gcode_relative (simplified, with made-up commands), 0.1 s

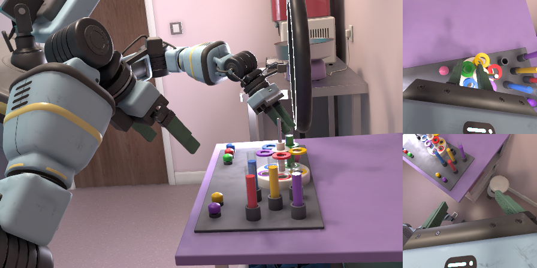R 429 -153 278, 39 47 -79, 77 -64 0, 110. L 607 369 145, 57 -20 -80, -34 -94 -1, 31. Camera 641 -867 482, -21 94 -26, 98 19 -11

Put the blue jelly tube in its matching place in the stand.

T2 G91 G1 X-0.1 Y0.1 Z20.6
